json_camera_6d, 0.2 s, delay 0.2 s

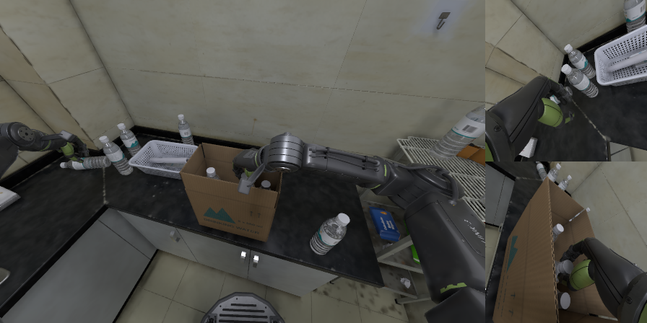R 10 54 524, 5 60 80, -71 -54 45, 20, tips 15 29 124, 24 63 125, 6 64 125, -10 43 56, -22 42 51. L -631 -17 634, -8 66 75, 23 74 -63, 17, tips 15 -31 124, 23 -62 126, 7 -63 126, -10 -40 66, -21 -39 60. Base. Head 2 44. Camera 1439, 0 -72 -69
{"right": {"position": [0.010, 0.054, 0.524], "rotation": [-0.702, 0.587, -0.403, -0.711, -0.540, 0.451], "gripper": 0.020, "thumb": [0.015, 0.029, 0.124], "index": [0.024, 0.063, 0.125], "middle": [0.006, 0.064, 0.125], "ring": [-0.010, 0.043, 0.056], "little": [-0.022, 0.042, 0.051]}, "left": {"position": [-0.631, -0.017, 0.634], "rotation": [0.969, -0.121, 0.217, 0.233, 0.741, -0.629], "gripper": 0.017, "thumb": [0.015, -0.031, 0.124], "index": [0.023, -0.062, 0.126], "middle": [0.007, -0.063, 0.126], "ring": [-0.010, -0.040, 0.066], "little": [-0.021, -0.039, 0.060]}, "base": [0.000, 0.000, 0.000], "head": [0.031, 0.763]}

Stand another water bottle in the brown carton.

{"right": {"position": [0.013, 0.078, 0.558], "rotation": [-0.702, 0.589, -0.401, -0.711, -0.541, 0.450], "gripper": 0.005, "thumb": [0.016, 0.048, 0.117], "index": [0.022, 0.053, 0.122], "middle": [0.006, 0.053, 0.120], "ring": [-0.010, 0.043, 0.056], "little": [-0.021, 0.041, 0.051]}, "left": {"position": [-0.631, -0.018, 0.634], "rotation": [0.969, -0.121, 0.217, 0.233, 0.742, -0.629], "gripper": 0.016, "thumb": [0.015, -0.031, 0.124], "index": [0.023, -0.062, 0.125], "middle": [0.007, -0.063, 0.126], "ring": [-0.010, -0.040, 0.066], "little": [-0.021, -0.039, 0.059]}, "base": [0.000, 0.000, 0.000], "head": [0.032, 0.764]}
